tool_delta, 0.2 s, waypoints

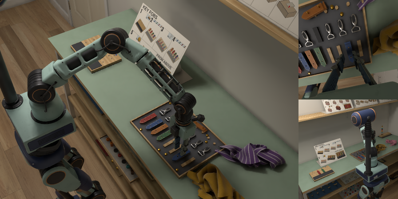R 130 1300 955, -1 100 0, 58 1 -81, 31. Base. Camera 2211, 0 72 69, 100 0 0

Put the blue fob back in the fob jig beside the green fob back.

R499508500499500501500
